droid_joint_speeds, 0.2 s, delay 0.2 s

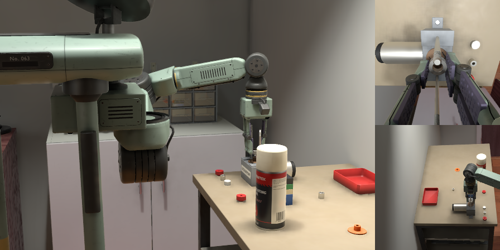R joints -91 108 73 107 68 100 68, 595 244 109, 0 0 -100, -100 -1 0, 26. Torso joints 597. Base. Camera 93 -1206 486, 20 96 -20, 98 -20 -1

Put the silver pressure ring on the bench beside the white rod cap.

[-0.49, -0.07, -0.32, 0.63, -0.22, 0.02, -0.21, 0.99, 0.000, 0.000, 0.000, 0.00]
